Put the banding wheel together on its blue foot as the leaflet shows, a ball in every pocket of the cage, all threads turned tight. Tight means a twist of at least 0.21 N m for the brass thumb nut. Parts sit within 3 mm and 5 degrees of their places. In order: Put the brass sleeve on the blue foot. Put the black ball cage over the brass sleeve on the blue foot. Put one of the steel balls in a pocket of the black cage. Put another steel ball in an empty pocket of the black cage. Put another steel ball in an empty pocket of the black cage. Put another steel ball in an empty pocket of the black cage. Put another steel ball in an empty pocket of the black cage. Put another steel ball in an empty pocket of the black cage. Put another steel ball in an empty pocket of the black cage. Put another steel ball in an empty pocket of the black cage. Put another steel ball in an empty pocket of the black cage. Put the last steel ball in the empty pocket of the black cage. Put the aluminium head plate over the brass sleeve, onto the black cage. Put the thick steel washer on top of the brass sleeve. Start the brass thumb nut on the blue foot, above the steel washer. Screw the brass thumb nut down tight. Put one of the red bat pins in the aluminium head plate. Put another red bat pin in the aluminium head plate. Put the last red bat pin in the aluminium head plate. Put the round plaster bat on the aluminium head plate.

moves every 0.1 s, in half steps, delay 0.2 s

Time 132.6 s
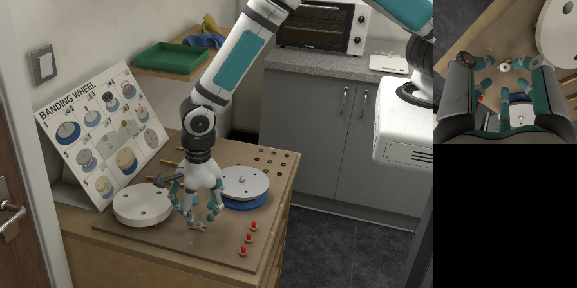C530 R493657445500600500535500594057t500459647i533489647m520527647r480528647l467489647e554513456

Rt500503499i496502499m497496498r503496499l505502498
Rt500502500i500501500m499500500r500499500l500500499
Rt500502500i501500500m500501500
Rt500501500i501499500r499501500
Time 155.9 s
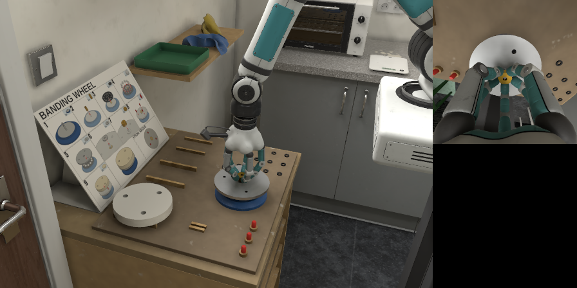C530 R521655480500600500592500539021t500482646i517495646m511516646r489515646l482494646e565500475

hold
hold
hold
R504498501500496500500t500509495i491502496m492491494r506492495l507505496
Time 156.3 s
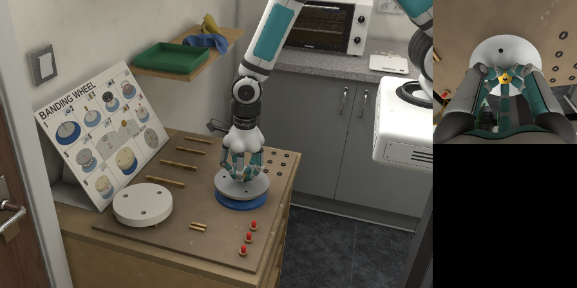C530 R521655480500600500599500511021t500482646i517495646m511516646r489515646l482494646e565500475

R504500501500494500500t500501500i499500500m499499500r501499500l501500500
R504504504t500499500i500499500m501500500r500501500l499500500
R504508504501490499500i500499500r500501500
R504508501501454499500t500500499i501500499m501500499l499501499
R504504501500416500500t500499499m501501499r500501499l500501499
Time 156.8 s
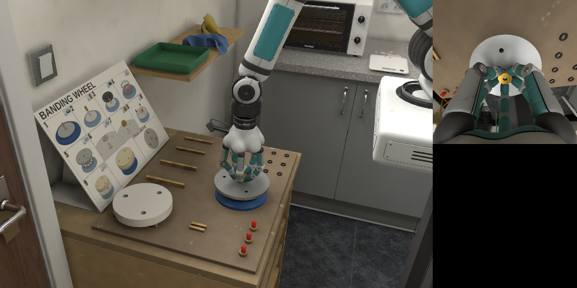C530 R521655480500600500599500514025t500481647i518495647m512517647r488517647l481493647e564501475

R504500501500400500500t500496499i505498499m502504500r498503499l497500499
R504498501500396500500t500494500i506497500r497504500l495499500
R503498500500396500500t500494500i505497501l496499500
R501498501499396501500t500497501i502499501r499501501
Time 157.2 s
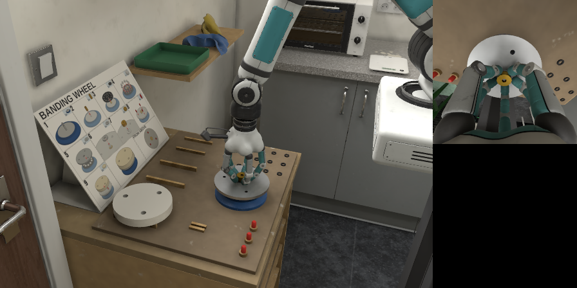C530 R521656480500600500579500561028t500478646i520495646m513518646r487518646l479493646e564501475

R501498501499396501500t500500501
R501498501500396500500m501500500
R501498501500396500500t500501500
R501498501500398500500l501500500
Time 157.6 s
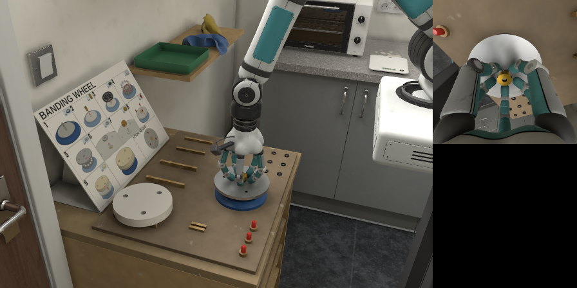C530 R521656480500600500512500599036t500473647i525492647m514520646r485521647l475492646e564501475

R504498501500398500500
R503498500500396500500
R501498501500396500500
R501498501500396500500
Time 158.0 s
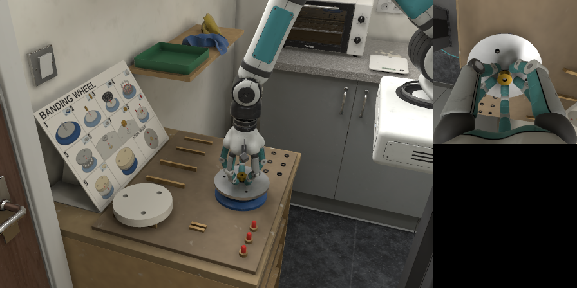C530 R521656480500600500439500579035t500474647i524492647m515520646r485521647l476492646e564501475

R504498501500396500500
R503498500500398500500
R501498501500398500500
R501498501500396500500
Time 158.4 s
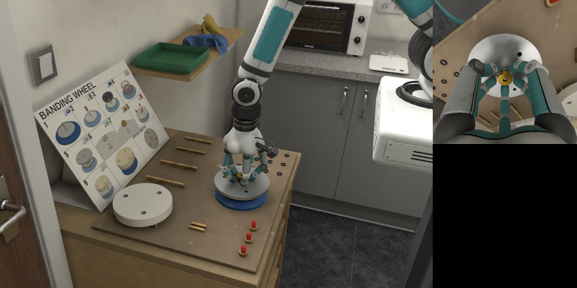C530 R521656480500600500401500512035t500474647i524492647m515520646r485521647l476492646e564501475

R503498503500396500500
R503498500500396500500
R503498500500396500500
R503498500500396500500
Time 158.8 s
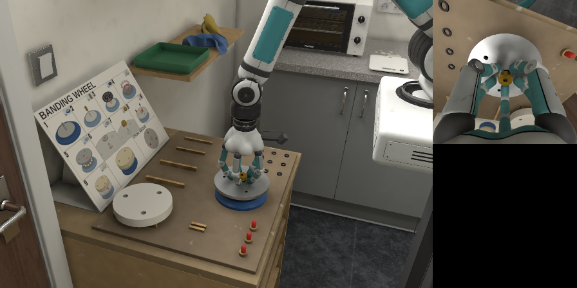C530 R521656480500600500421500438035t500474647i524492647m515520646r485521647l476492646e564501475

R503498503500398500500
R503498503500398500500
R501498501499396501500
R503498500499396501500
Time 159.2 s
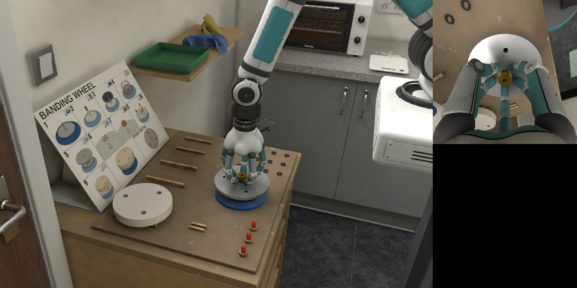C530 R521656480500600500498500400035t500474647i524492647m515520646r485521647l476492646e564501475

R503498500500396500500t500501500i499500500r501499500
R501498501500396500500t500505500i496501500m498497500r503496500l503501500
R501500501500398500500t500505500i495501500m497497500r503495500l504501500
R504500501500424500500t500505500i495502500m497496500r504495499l504501500
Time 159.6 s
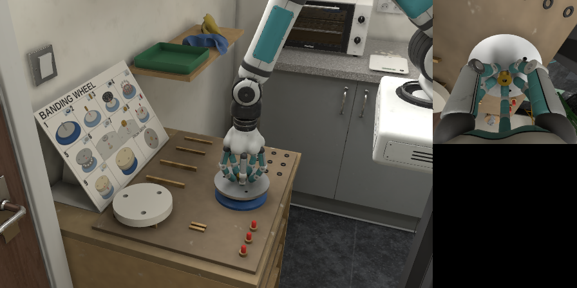C530 R521656480500600500562500422035t500475647i524492647m515520646r485520647l476492646e564501475

R504498501500466500500t500505500i495502500m497496500r504495499l504501500
Rt500505500i495502500m497496500r501499499l505502500
Rt500500499i499500499m497496500l500501500
Rt500505497i494502496m497496497r505494496l505502497
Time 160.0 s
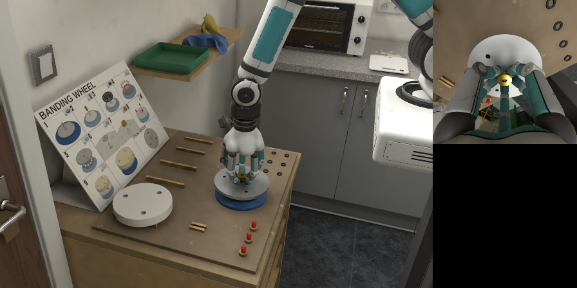C530 R521656480501600500594500465024t500481647i519494647m512516647r487516648l480493647e564501475

R503498500499528501500t500511494i486504492m492489492r511486492l514504492
R501498501499570501500t500514493i483505491m491487491r513485490l517505490
R501498501500596500500m490488492r511486491l516504491
R501496501500602500500i483506491m489488491r511485490l517504491
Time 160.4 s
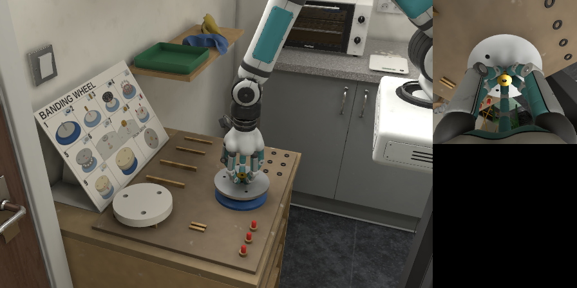C530 R521656480500600500590500457021t500481647i518494646m511514646r488515647l481494646e564501475

R501496501500604500500t500515492i480507488m487485488r513482487l520504489
R501498501500604500500t500517491i478508486m486483487r514480486l522505487
R501496501500604500500i478507486l522504487
R501496501500604500500t500516491
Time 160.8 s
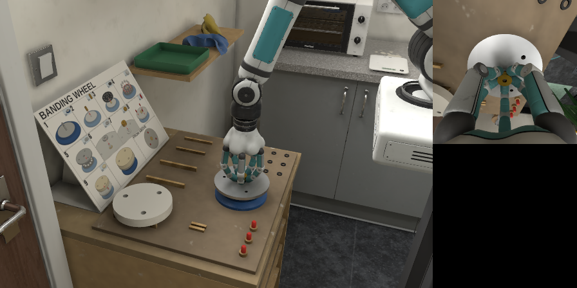C530 R521656480500600499537499407021t500482646i518495646m511514646r489515647l481495646e564501476

R501496501500604500500
R501496501500604500500
R501496501500604500500
R503496503500604500500
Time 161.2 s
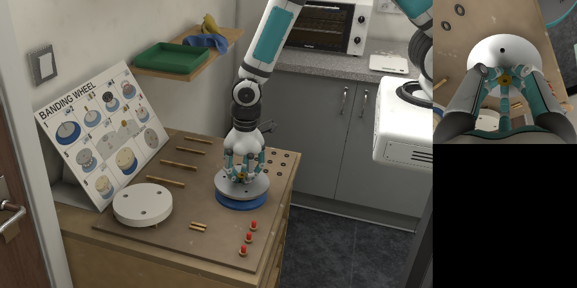C530 R521656480500600500460500408020t500482647i518495646m511514646r489515647l482495646e564501475

R503496503500604500500m485484487
R503496503500604500500
R503496503500604500500
R501496504500604500500
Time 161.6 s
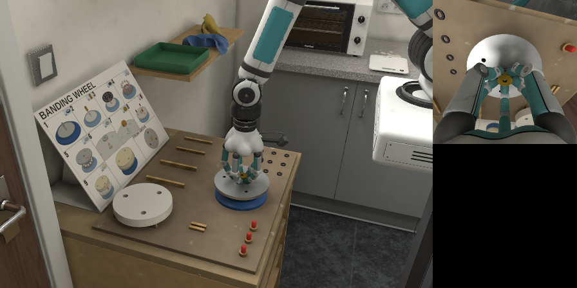C530 R521656480500600500407500464020t500482647i518495646m511514646r489515647l482495646e564501475

R503496503500604500500m485484486l521503487
R503496503500604500500
R503496503500604500500
R503496503500604500500
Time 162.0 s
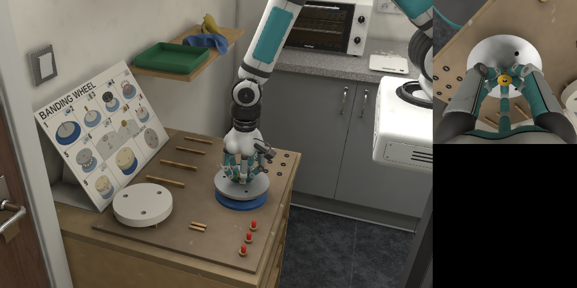C530 R521656480500600500413500549020t500482647i518495646m511514646r489515647l482494646e564501475

R503496503500604500500
R503496503500606500500
R503496503500606500500
R503496503500604500500
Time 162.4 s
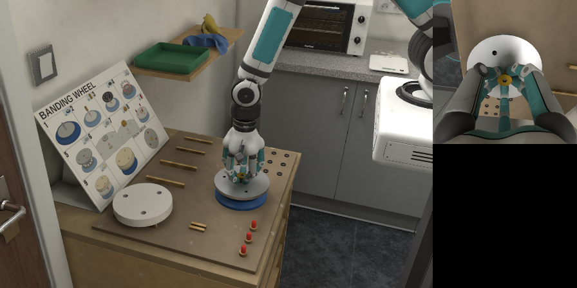C530 R521656480500600500464500593020t500482647i518495646m511514646r488514647l482494646e564501475

R503496503500604500500
R504496501500604500500
R504494501500604500500i478505486m485485487r515482486l522503487
R504494501500604500500
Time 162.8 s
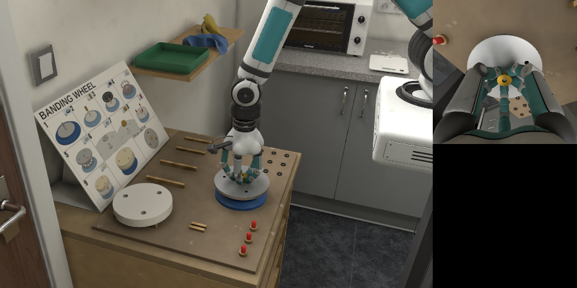C530 R521656480500600500542500591020t500482647i518495646m510514646r488514647l482494646e564501476

R504496501500604500500
R504494501500590500500
R503494503500552500500
hold
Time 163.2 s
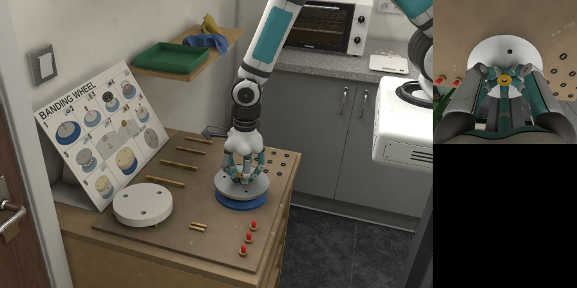C530 R521657480500600499596500526020t500482647i517494646m510514646r488514647l482494646e564501476

hold
R501494501500496500500t500515492i480505489m487486489r514484488l520503489
R503494500500494500500t500507497i491502496m494493496r507492496l510501496
Rt500499500i499500500m500499500r501500500l500501500
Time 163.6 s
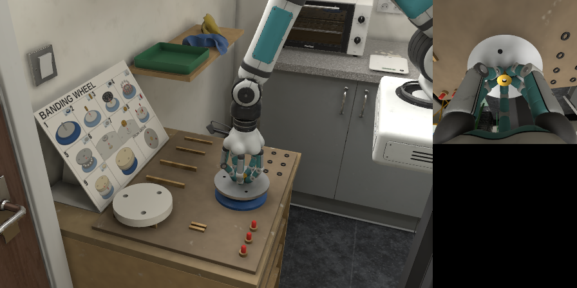C530 R521656480500600499599500512020t500482647i517494646m510514646r488514647l482494646e564501476

R501496501500490500500i500500499m500500499r500500499l499500500
R501496501500456500500t500500499i500500499m500500499r500500499
R503498500501418501500t500500499i500500499m500501499r500500499l500500499
R503498500501400501500t500499499i501499499m501501499r500501499l499500499
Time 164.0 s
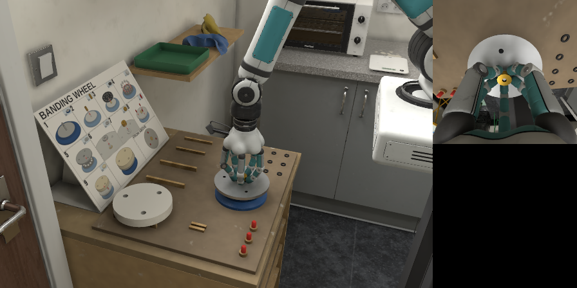C530 R521656480500600499598500521024t500480647i519494647m511516646r486516647l480493647e564501476

R504498501500396500500t500494500i505498500m504504500r498505500l495498500
R503498503500396500500i505498500m505505500r498505499
R501498501500398500500t500496500m503504501r499504500
R501498501500398500500t500499500m501501501l499500500
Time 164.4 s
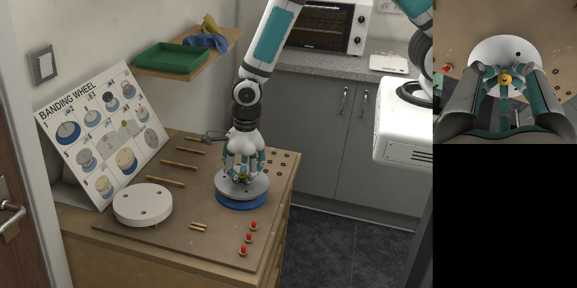C530 R521656480500600500565500576028t500477647i521493646m512518646r486517647l478493646e564501475

R503498500500396500500
R504498501500396500500t500501500
R501498501500396500500
R501498501500398500500
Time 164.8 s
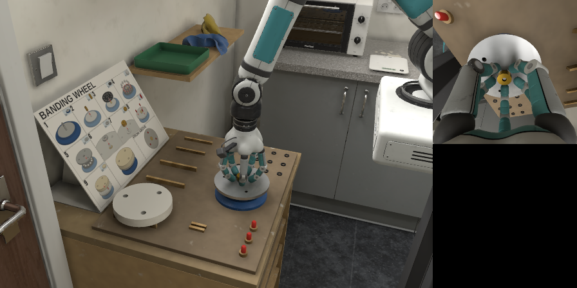C530 R521656480500600500482500598036t500474647i524492646m515521647r485521647l475492647e564501475

R503498500500398500500
R503498500500396500500
R501498501500396500500
R503498503500398500500
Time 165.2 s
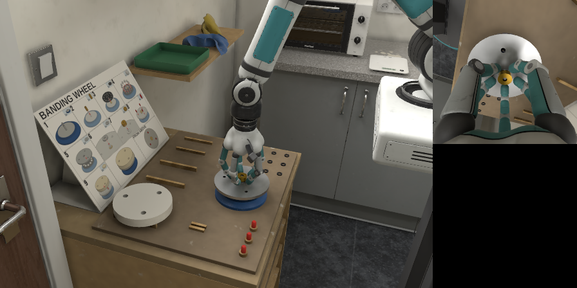C530 R521656480500600500424500565035t500475647i524492646m515520647r485521647l475492647e564501475

R503498503500398500500
R503498500500396500500
R503498500500396500500
R501500501500396500500
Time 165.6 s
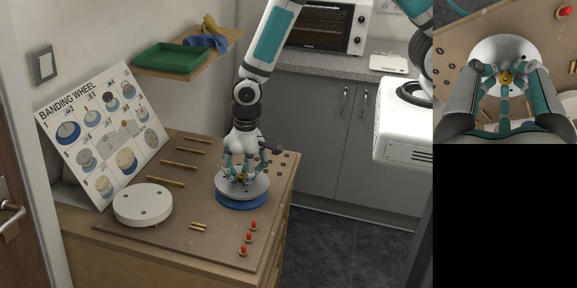C530 R521656480500600500401500483035t500475647i524492646m515520647r485521647l475492647e564501475

R501500501500398500500
R501498501500398500500
R504496501500396500500
R504498501500396500500
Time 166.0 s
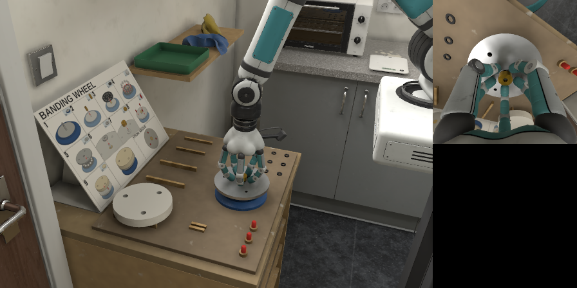C530 R521656480500600500435500424035t500475647i524492646m515520647r485521647l475492647e564501475

R503498500500396500500
R501498501500398500500
R501498501500398500500
R501498501499396501500t500501500m499499500
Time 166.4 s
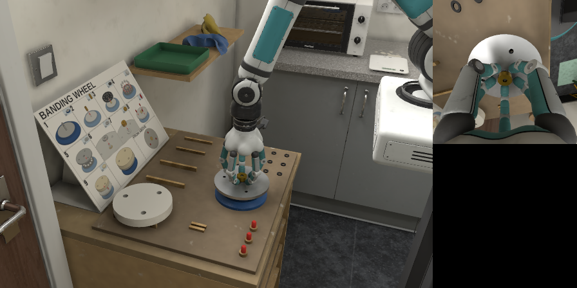C530 R521656480500600500517500402035t500475647i524492646m515520647r485521647l475492647e564501475

R503498500499396501500t500504500i497501500m497497500r503497500l504501500
R504498501500398500500t500505500i496501500m497496500r503496500l505502500
R504498501500424500500t500505500i496501500m497496500r503496500l505502500
R501498501500466500500t500505500i496501500m497495500r503496500l505502500
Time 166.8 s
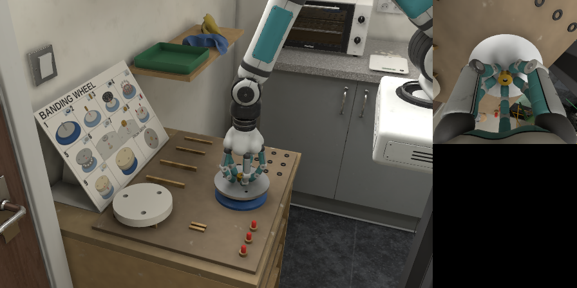C530 R521656480500600500576500435033t500476647i524492646m514520647r485520647l476492647e564501475

Rt500501500i496502500m497495500r503496500l505502500
Ri496502500m499499499r500500499l501500499
Ri498501500r500500499l500500499
R501500501499528501500t500509497i492503496m493491495r507491495l510503495
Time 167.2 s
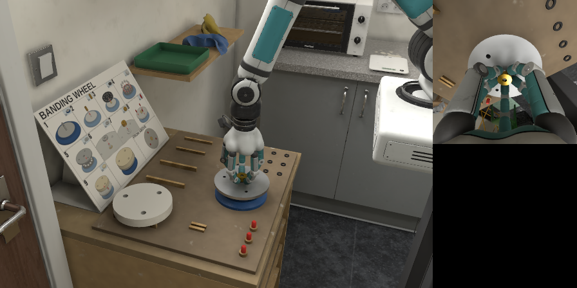C530 R521656480501600500593499464024t500480647i519494647m511516648r488517648l481494647e564501475

R503500500500570500500t500514493i485505491m489484490r512484490l518506490
R504498501500596500500i485505491l518505491
R503498503501602501500t500513493i485506490m488485489r511484490l518505490
R503498503500604500500t500515492i482508488m485482487r512482488l521505488
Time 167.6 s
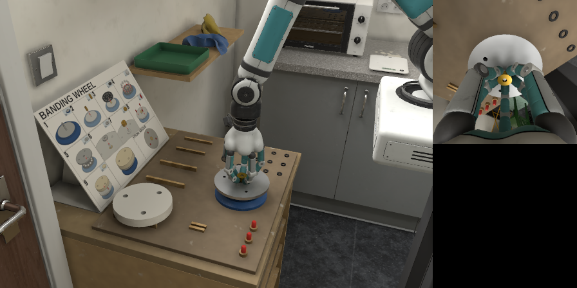C530 R521656480500600500582499442022t500482647i518493646m511515647r489516647l482495646e564501475

R501498501500604500500t500516491i480509487m484481485r514480486l523505486
R501498501500604500500
R501498501500604500500
R501498501500604500500
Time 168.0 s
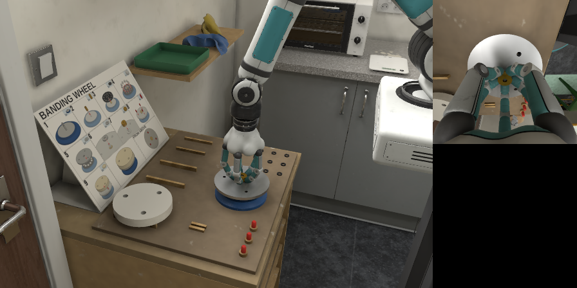C530 R521656480500600500517500401021t500483646i517493646m511514647r489516646l482495646e564501475

R501496501500604500500
R501496501500604500500
R501498501500604500500
R501496501500604500500
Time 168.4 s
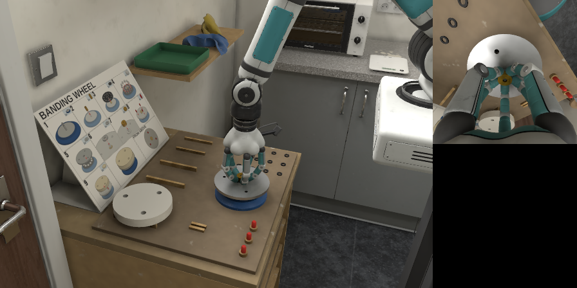C530 R521656480500600500442500419021t500483646i517493646m511514647r489516646l482495646e564501475

R501496501500604500500i481510487l523504487
R503498503500604500500
R503496503500604500500
R503496503500604500500
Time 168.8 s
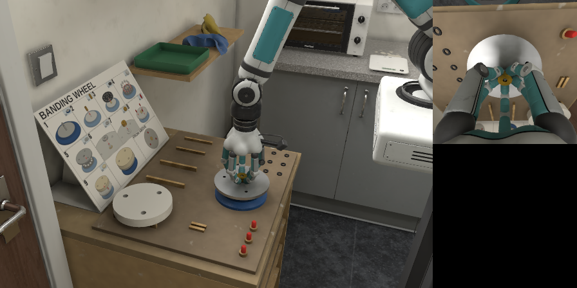C530 R521656480500600500401500484021t500482647i517493646m511514647r489515646l482495646e564501475

R501496504500604500500
R503496503500604500500
R503496503500604500500
R503496503500604500500
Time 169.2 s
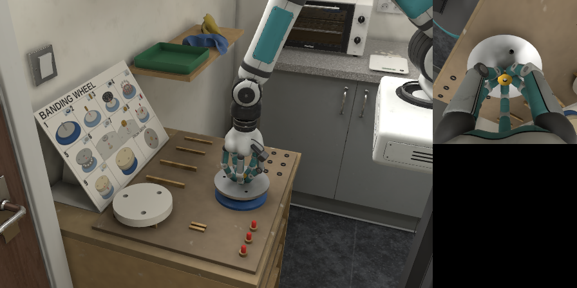C530 R521656480500600500419500559020t500482647i517493646m511514647r489515646l483495646e564501475

R503496503500604500500i480511486m483482485r513482487
R503496503500604500500
R503496503500604500500
R503496503500604500500
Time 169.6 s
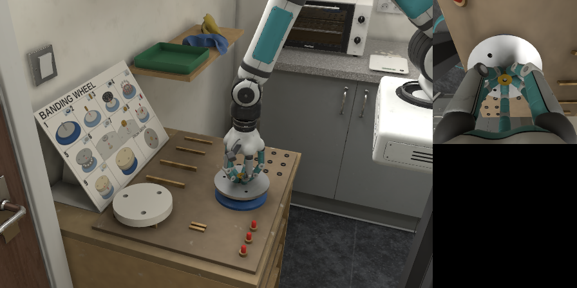C530 R521656480500600500494500600020t500482647i517494646m511514647r488515646l482495647e564501475

R503496503500604500500
R503496503501604501500
R503496503501604501500
R503496503500604500500i481511487r515483487l523504486
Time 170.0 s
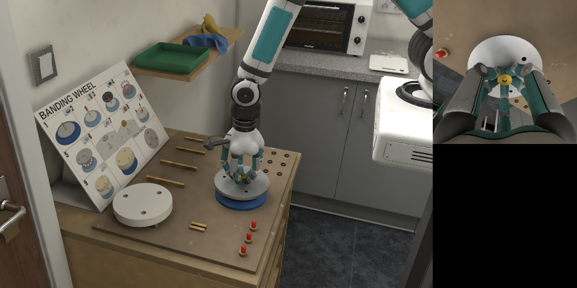C530 R521656480501600500559500581021t500482647i517494646m510515647r488515646l482494647e564501475

R503496503500592500500
R504496501500552500500
hold
hold
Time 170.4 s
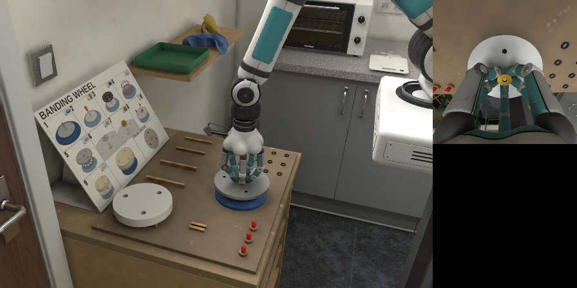C530 R521656480500600500598500518021t500482647i517494646m510515647r488515647l482494647e564501475

R504496501500496500500t500515491i482509488m486483487r514484488l521504487
R504496501500494500500t500507496i492504495m493492495r507493495l510502495
Rt500499500i500500501m500500501r500500501l500501500
R504496501501490501500i501500500m500501500r500501500l499500500
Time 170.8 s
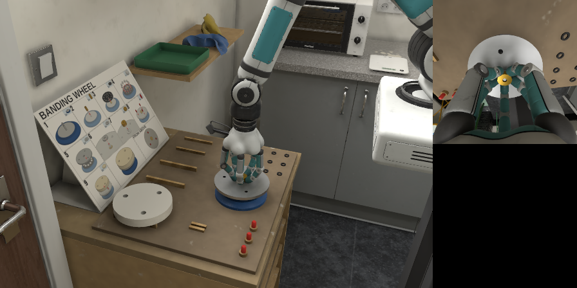C530 R521656480500600500599500513021t500482647i517494646m510515647r488515647l482494647e564501475

R504496501501456501500m500501500
R501498501500418500500t500500499i500500499m501501499r500501499l500500499
R501498501500400500500t500499499i501500499r499501499l499500499
R503498500500396500500t500495499i505498499m504504499r497504499l495499499
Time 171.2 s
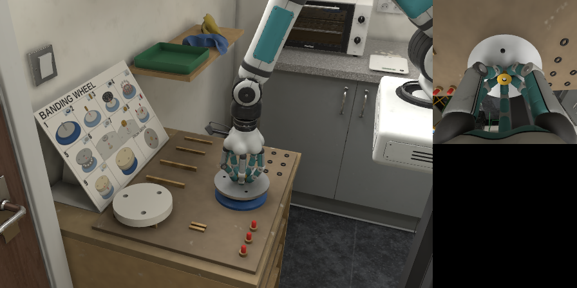C530 R521656480500600500593500536025t500479647i519494646m511517647r487517647l480493647e564501475

R504498501500396500500t500495499i505498500m504504499r498504500l495499499
R501498501500396500500t500496500i504499501m503503500r499503500
R501498501500396500500t500499500l499500500
R501498501500396500500
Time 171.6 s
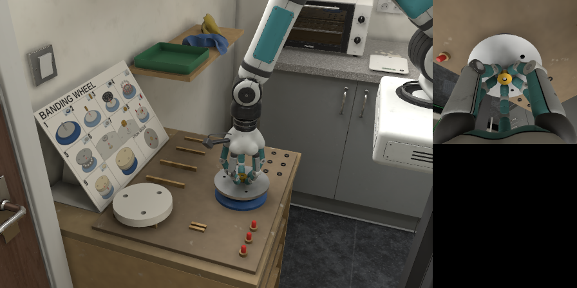C530 R521656480500600500540500592034t500475646i523492646m514520646r485520646l476492646e564501475

R501498501500396500500
R501498501500398500500
R503498500499398499500
R504500501499396499500
